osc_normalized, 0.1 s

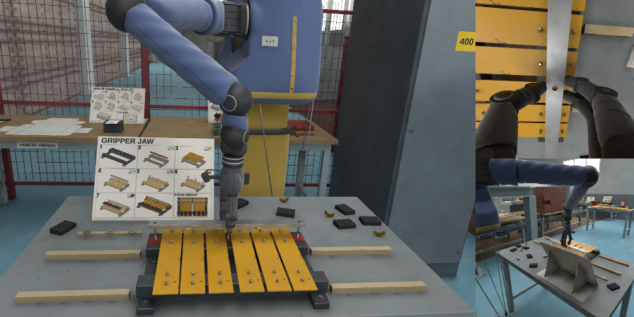R 740 -290 110, -3 -1 -100, -100 7 3, 25, tips 0 -24 176, 15 23 178, -15 24 177. Base. Camera 1698 -451 607, -94 17 -30, 17 98 5

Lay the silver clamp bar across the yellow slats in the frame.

[-0.001, 0.000, -0.018, 0.000, 0.000, 0.000, 0.86, 0.000, 0.000, 0.000, 0.000, 0.000, 0.000, 0.000, 0.000, 0.000, 0.000, 0.000, 0.000]
